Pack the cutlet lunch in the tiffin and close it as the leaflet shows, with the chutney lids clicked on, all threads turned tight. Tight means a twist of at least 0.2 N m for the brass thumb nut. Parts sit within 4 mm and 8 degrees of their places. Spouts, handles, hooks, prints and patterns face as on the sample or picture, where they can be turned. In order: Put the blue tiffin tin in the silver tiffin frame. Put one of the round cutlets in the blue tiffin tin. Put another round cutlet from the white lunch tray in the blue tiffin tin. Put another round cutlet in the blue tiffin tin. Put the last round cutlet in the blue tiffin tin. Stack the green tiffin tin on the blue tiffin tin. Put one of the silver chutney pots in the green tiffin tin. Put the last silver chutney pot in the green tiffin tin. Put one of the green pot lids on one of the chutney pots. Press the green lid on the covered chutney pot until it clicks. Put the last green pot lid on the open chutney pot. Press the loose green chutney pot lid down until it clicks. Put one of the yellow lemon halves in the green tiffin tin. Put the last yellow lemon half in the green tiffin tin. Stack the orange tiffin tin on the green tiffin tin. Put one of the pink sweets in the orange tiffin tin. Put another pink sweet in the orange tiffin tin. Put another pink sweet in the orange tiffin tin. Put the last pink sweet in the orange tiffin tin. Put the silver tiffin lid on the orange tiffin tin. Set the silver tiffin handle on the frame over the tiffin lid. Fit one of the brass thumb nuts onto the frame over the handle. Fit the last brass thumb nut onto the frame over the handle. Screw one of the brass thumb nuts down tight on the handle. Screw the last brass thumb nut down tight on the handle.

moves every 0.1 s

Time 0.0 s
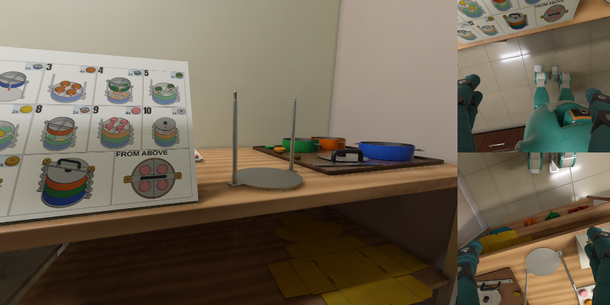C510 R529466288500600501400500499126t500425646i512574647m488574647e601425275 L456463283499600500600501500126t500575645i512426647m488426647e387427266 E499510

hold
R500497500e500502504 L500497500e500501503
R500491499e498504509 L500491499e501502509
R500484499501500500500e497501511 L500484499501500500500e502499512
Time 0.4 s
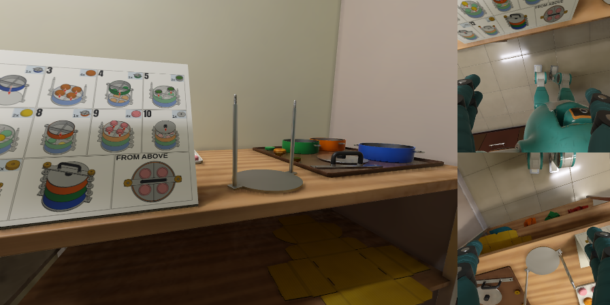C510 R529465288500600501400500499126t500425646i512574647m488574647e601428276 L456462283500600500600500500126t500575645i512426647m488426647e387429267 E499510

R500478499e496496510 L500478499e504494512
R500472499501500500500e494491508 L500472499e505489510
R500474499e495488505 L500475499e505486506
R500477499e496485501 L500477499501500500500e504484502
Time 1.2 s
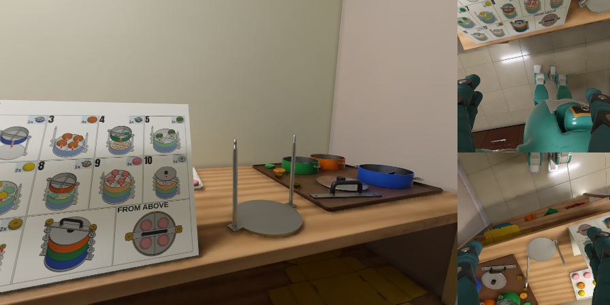C510 R529466284500600503400500499126t500425646i512574647m488574647e598437276 L456463279500600502600500500126t500575645i512426647m488426647e390438268 E499510

R500478500e497482493 L500478500e503481494
R500482501e497486493 L500482500e503485495
R500486501499500500500e497490494 L500486502e504489495
R500489502499500500500e497492492 L500489503499500500500e504490493
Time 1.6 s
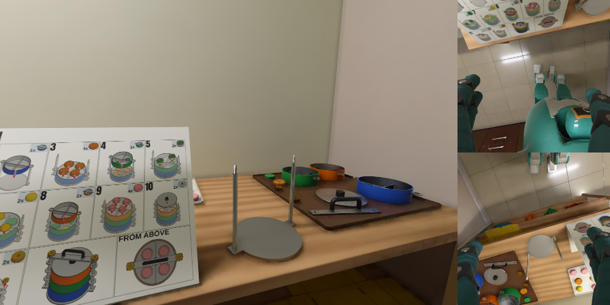C510 R529470283499600502400499499126t500425646i512574647m488574647e597444272 L456467278500600502600500500126t500575645i512426647m488426647e392444264 E499510

R500500504498500500500e496502497 L500499504498500501500e502496495
R500503504e497506501 L500503504
L500504503499500500500
R500499500500500500500 L500499500
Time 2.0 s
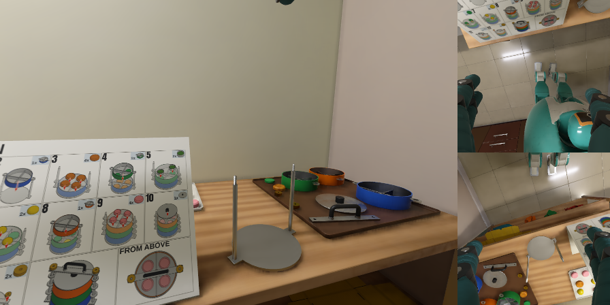C510 R529475284499600500400499499126t500425646i512574647m488574647e596450271 L456472279499600499600501500126t500575645i512426647m488426647e392448263 E499510

hold
hold
Rt500498499i500503499m500503499
Rt500490494i500510495m500510495
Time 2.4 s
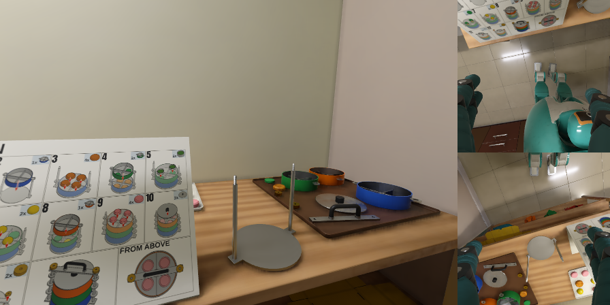C510 R529475284499600500400499499126t500424645i512575646m488575646e596449271 L456472279500600500600500500126t500575645i512426647m488426647e392448263 E499510

Rt500481487i500520488m500520488
Rt500477483i500524484m500524484
Rt500481485i500520486m500520486
hold
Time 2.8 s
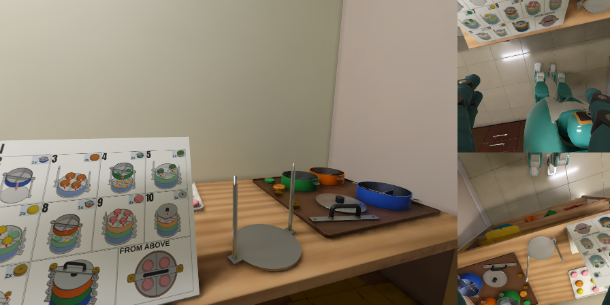C510 R529474284499600500400499499126t500400628i512599631m488599631e596449271 L456472279500600500600500500126t500575645i512426647m488426647e392448263 E499510

hold
hold
R500500502
R502502510500499500500e501497498
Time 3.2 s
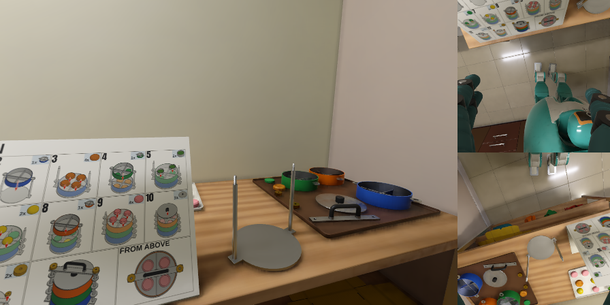C510 R529475285499600500400499499126t500398626i512602629m488602629e596449271 L456472279500600500600500500126t500575645i512426647m488426647e392448263 E499510

R504504520500498499500e503494496
R506506532500496500500e502490495
R507509542500495500500e499489496
R509510547501495500500e496488497
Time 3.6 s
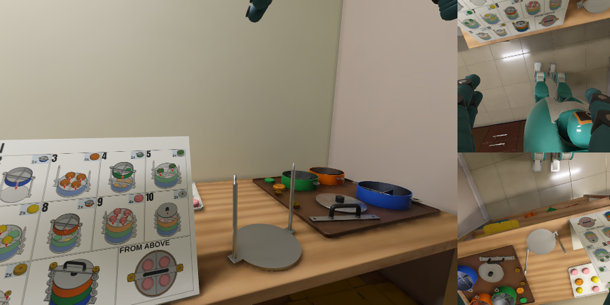C510 R532478300500600500400500493126t500398626i512602629m488602629e596445270 L456471279500600500600500500126t500575645i512426647m488426647e392447263 E499510

R510510548501494500500e491488499
R510511549501494500500e487496505
R509510549501494500500e483504511
R508512548500494499500
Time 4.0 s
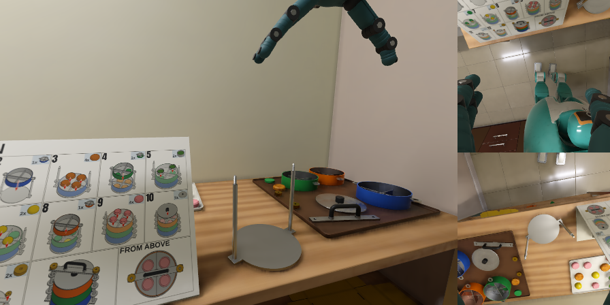C510 R536482321500600499401500484126t500398626i512602629m488602629e591444272 L456472279499600500600501500126t500575645i512426647m488426647e392447263 E499510

R508510544500495499500
R506506534501496500500
R503504522501497500500
R501502511
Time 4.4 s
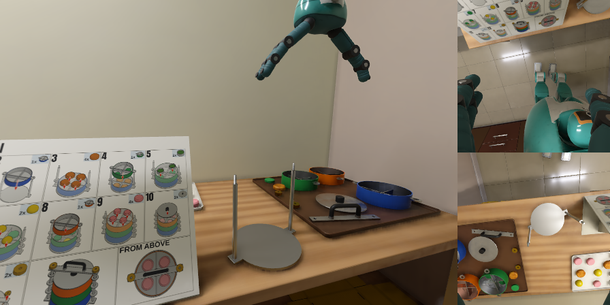C510 R539485334500600499402500479126t500398626i512602629m488602629e582447277 L456471279499600500600501500126t500575645i512426647m488426647e392447263 E499510

hold
hold
hold
hold
R500500500 Le497491493
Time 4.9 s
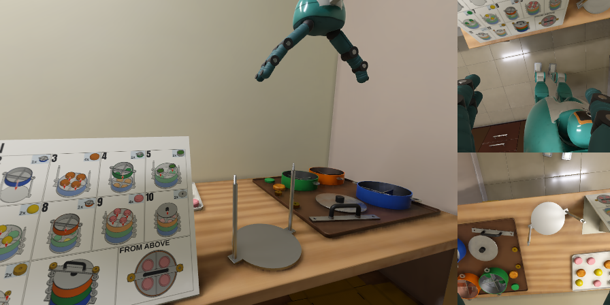C510 R539485334500600500402500479126t500398626i512602629m488602629e582448277 L456471279499600500600501500126t500575645i512426647m488426647e392447263 E499510

Le495482486
Le495479483
Le497479483
Le497480483
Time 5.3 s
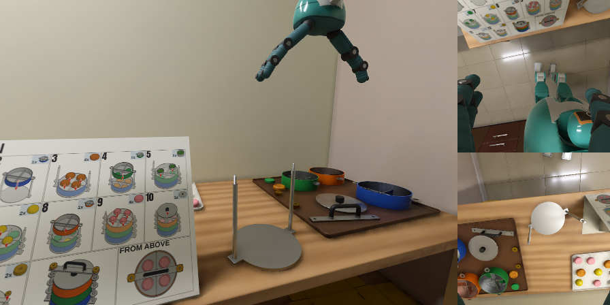C510 R539485334500600500402500479126t500398626i512602629m488602629e582448277 L456471279499600500600501500126t500575645i512426647m488426647e390439257 E499510

R500501500 Le500481485
Le500482485
Le500480483
L500500500e501483486
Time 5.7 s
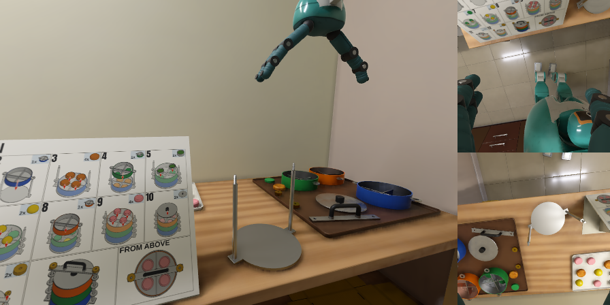C510 R539485334500600500402500479126t500398626i512602629m488602629e582448277 L456471279499600500600501500126t500575645i512426647m488426647e390431250 E499510

Le502483486
Le504482484
hold
hold
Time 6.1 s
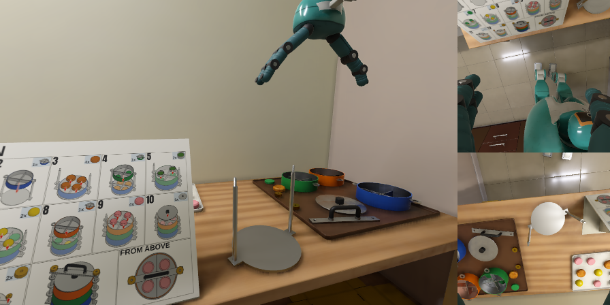C510 R539486334500600500402500479126t500398626i512602629m488602629e581448277 L456472279499600500600501500126t500575645i512426647m488426647e391426245 E499510

hold
hold
hold
hold
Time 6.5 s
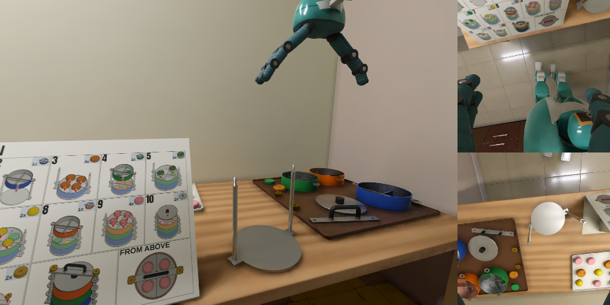C510 R539486334500600500402500479126t500398626i512602629m488602629e581448277 L456472279499600500600501500126t500575645i512426647m488426647e391426245 E499510

B503498499
B511492497
B520485495
B529479494
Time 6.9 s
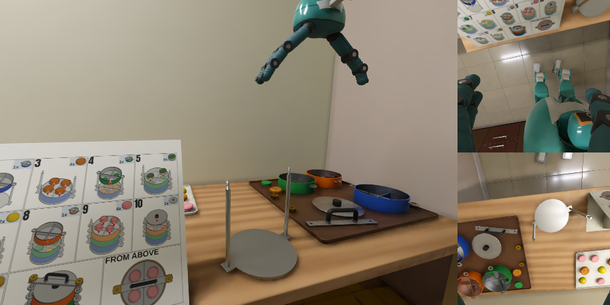C510 R539486334501600500402501479126t500398626i512602629m488602629e581448276 L456472279500600500600500500126t500575645i512426647m488426647e390426243 E499510

B537474492
B542470490
B546467489
B549465488
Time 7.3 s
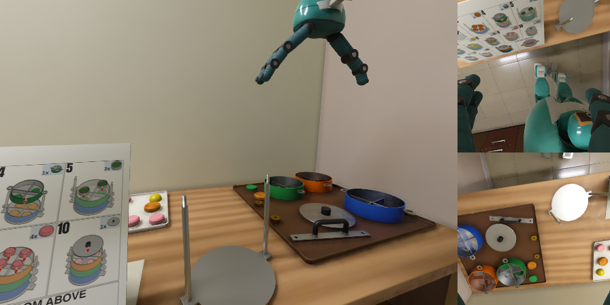C510 R539486334501600500402501479126t500398626i512602629m488602629e580448274 L456472279499600500600501500126t500575645i512426647m488426647e389426242 E499510

B550465488
B548466488
B545467489
B541470491
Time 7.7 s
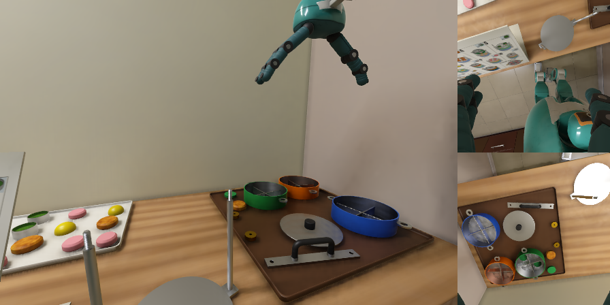C510 R539486334500600500402500479126t500398626i512602629m488602629e580448274 L456472279499600500600501500126t500575645i512426647m488426647e389426242 E499510

B535475492
B527481493
B519487495
B510493498
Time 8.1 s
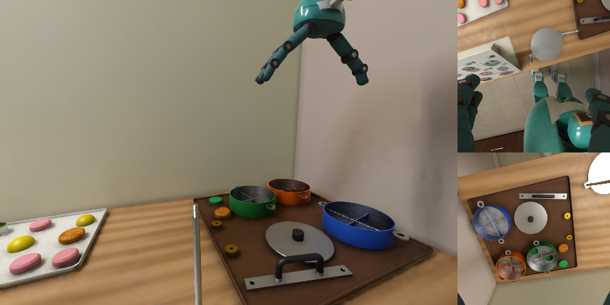C510 R539486334500600500402500479126t500398626i512602629m488602629e581448275 L456472279499600499600501500126t500575645i512426647m488426647e390426243 E499510

hold
hold
hold
hold
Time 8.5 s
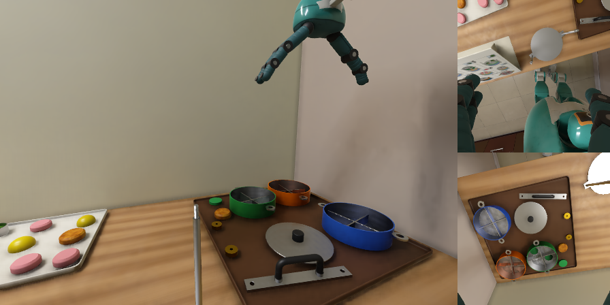C510 R539486334500600500402500479126t500398626i512602629m488602629e582448277 L456472279499600500600501500126t500575645i512426647m488426647e391426245 E499510

hold
hold
hold
hold
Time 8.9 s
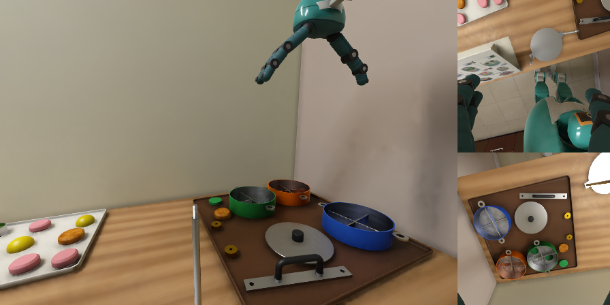C510 R539486334500600500402500479126t500398626i512602629m488602629e581448277 L456472279499600500600501500126t500575645i512426647m488426647e391426245 E499510

hold
hold
E509507
E532526
E562551
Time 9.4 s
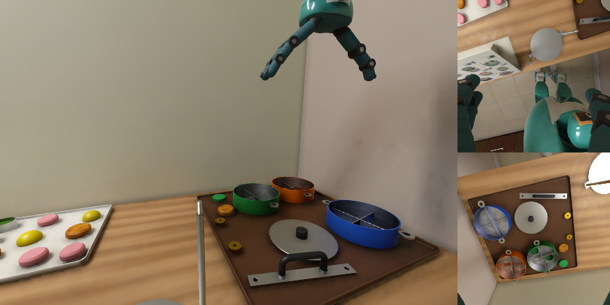C512 R543485332500600500401500483126t500398626i512602629m488602629e583447273 L458471280499600500600501496126t500575645i512426647m488426647e392425249 E501511

E584569
E586571
E566554
hold
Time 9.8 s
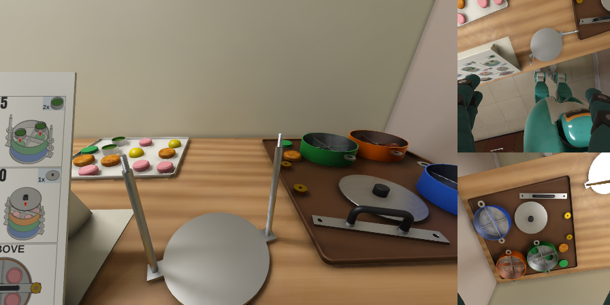C528 R577478311500600500401500517126t500398626i512602629m488602629e595440242 L480464290499600500593501463126t500575645i512426647m488426647e406418282 E521527

hold
hold
hold
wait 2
R501501500t500501501i500499501m500499501 L499501501t500499500i500501500m500501500
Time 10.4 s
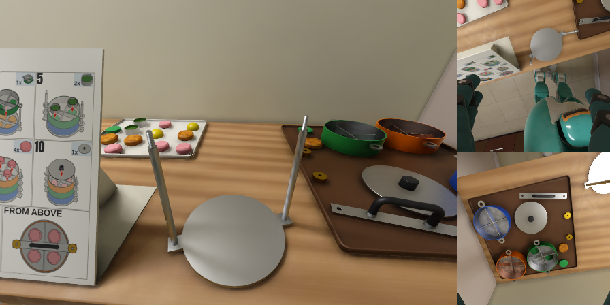C531 R582477307500600500402500522126t500398626i512602629m488602629e596439237 L483463292499600500591501458126t500575645i512426647m488426647e410416288 E524530

R507508500500502500500t500505504i500494503m500494503 L495506507500499500500t500491500i500509500m500509500
R515517501501505499500 L489514516500498500500t500488500i500512500m500512500
R525529502501507499500t500505504i500494503m500494503 L483523525500498500500t500489500i500511500m500511500
R531537502501509499500t500505504i500496502m500496502 L478530532500497500500t500491500i500511500m500511500
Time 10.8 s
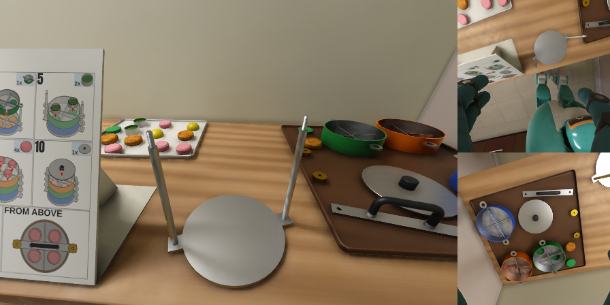C531 R588483308501600501404501528126t500402629i512594633m488594633e599442235 L479468298499600500591501460109t500564646i512437647m488437647e406420289 E524530

R534541502501510499500t500505504 L475533535500497500500t500493500i500511500m500511500
R534541502502510499500t500505503i500495503m500495503 L475533535500497500500t500494500i500511500m500511500
R534542502502510499500t500502502i500499501m500499501e511518494 L475534535501496500500t500494500i500511500m500511500e483516499
R534542501502510499500t500504503i500495503m500495503e509518495 L475534535501496500500t500494500i500511500m500511500e486514499
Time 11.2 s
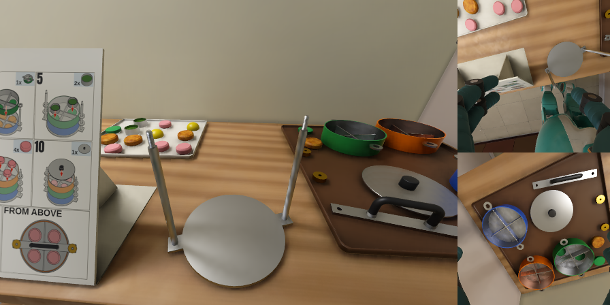C531 R603501309503600502410501543126t500407633i512590636m488590636e605451233 L469483313500600500593500464089t500556646i512450647m488450647e398429290 E524530

R534541502502509499500t500510506i500491505m500491505e507520497 L475533534501497500500t500493500i500511500m500511500
R534541502502509499500t500499500i500501499m500501499e504521500 L475533535500497500500t500492500i500511500m500511500
R534543502502510499500e502523502 L476535535500497500500t500491500i500505500m500505500
R533541503502510499500e500522503 L476534535501497500500t500491500i500504500m500504500
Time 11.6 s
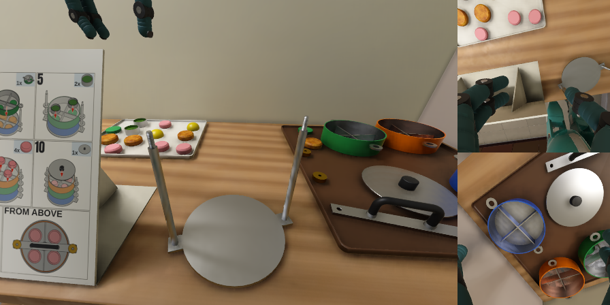C531 R617519310504600505417501555126t500409635i512589637m488589637e607460232 L458498328500600499595500469068t500547646i512462647m488462647e394435290 E524530

R532543502502510499500i500503498m500503498e498524506 L475534535501497500500t500491500
R528540501502509499500 L475533535501496500500t500501499i500503499m500503499
R521530501502507499500 L476532535501496500500t500489498i500511498m500511498
R511523501501505499500 L476534534500497500500t500497500i500502500m500502500
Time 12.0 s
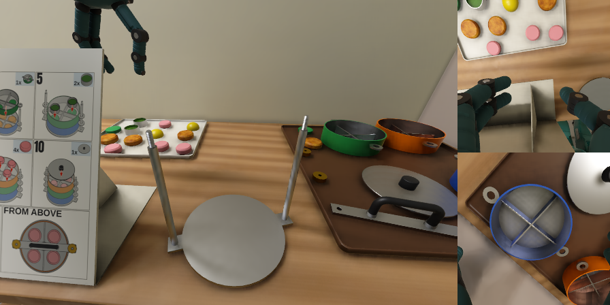C531 R629536310505600506425500566126t500407634i512591635m488591635e605470235 L448512343500600500597500474058t500541645i512466646m488466646e394441293 E524530

R504512501 L475534534501497500500t500485498i500508499m500508499
L475534535501497500500t500501501i500495501m500495501
R500500500 L476534534501497500500t500502500
L476534534501497500500
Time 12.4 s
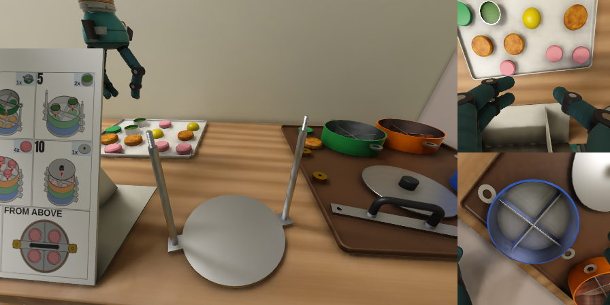C531 R630539310506600506426500568126t500407634i512591635m488591635e604472236 L437527358500600500598500478051t500534645i512467646m488467646e397449298 E524530

L477534533501497500500
L479533530501497500500e518522514
L485528521501497500500
L492520512
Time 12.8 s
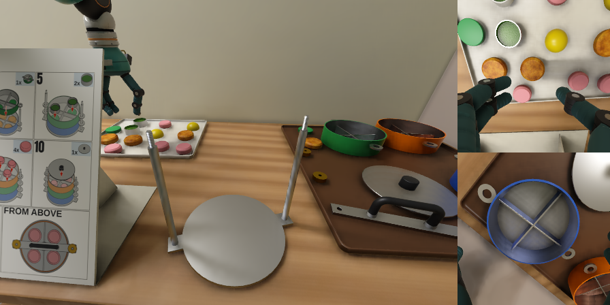C531 R630539310506600506426500567126t500407634i512591635m488591635e604472236 L429541370500600500598500483055t500537645i512464647m488464647e404458304 E524530

L497511505
hold
hold
hold
